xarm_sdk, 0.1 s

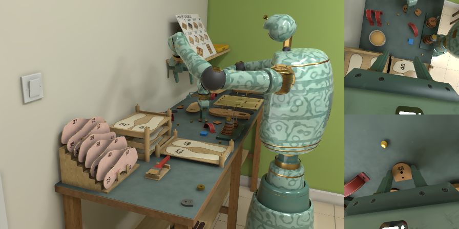R 502 -116 14, -1 0 -100, 49 -87 -1, 47. L 500 212 304, 0 -44 -90, -100 1 0, 65. Base. Camera -78 1748 645, 37 -88 -30, -92 -39 2
right.set_servo_cartesian([502.2, -115.9, 13.5, -179.6, 0.3, 29.0])
right.set_gripper_position(363)
left.set_servo_cartesian([499.9, 212.1, 304.2, -180.0, -25.9, -90.7])
left.set_gripper_position(501)
base.move(0.0, 0.0, 0.0)

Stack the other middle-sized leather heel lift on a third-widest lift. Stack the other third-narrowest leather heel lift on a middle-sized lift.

right.set_servo_cartesian([501.7, -115.4, 22.5, -179.6, 0.3, 29.0])
right.set_gripper_position(286)
left.set_servo_cartesian([500.0, 212.1, 304.4, -180.0, -25.9, -90.7])
base.move(0.1, 0.1, 0.0)
